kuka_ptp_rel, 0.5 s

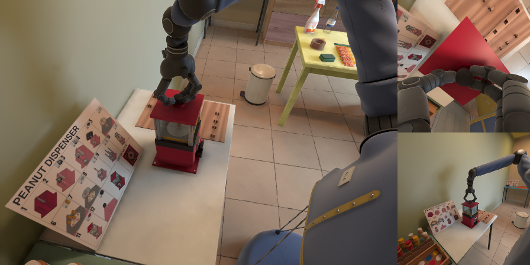R joints 142 19 -127 104 -62 42 -69, 718 -57 291, 0 0 -100, -51 -86 0, 21, tips 0 -24 158, 15 21 160, -15 19 159. Torso joints 497. Base. Camera 402 451 788, 28 -61 -74, -89 -46 5

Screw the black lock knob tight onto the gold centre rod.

PTP_REL {A1 -3.93, A2 2.12, A3 5.97, A4 -0.79, A5 -7.17, A6 -2.58, A7 51.91}
GRIP(6.3)
